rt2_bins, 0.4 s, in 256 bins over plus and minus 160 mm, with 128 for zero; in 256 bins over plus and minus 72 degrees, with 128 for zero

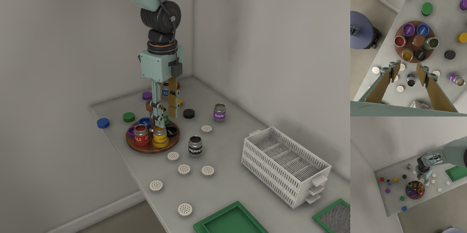R 771 135 146, 0 0 -100, 92 39 0, 60. Camera 406 -578 694, 40 72 -57, 86 -50 -3

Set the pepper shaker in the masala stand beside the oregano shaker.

0 165 83 119 128 128 128 169
